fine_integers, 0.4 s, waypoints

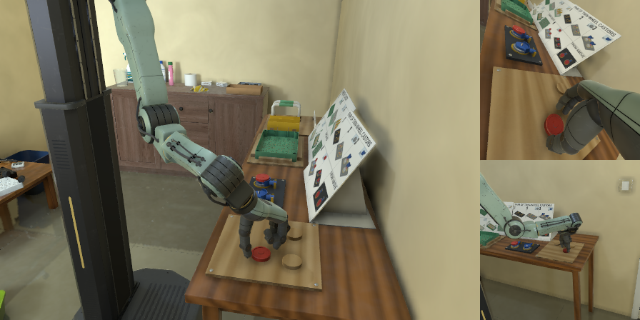R 496 -307 840, 0 0 -100, 76 65 0, 60, tips 20 17 149, 31 96 150, 8 96 150, -14 49 80. Base. Camera 515 -1022 1363, -10 92 -38, 99 11 1
49624,-30749,84027,13231,28485,48,5964,1960,1699,14900,3067,9562,14994,764,9584,15026,-1374,4858,7997,0,0,0

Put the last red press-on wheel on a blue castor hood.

49577,-30728,82872,13234,28461,26,4871,1960,2199,14900,3066,8972,14996,851,8880,15026,-1374,4858,8007,4,-1,3
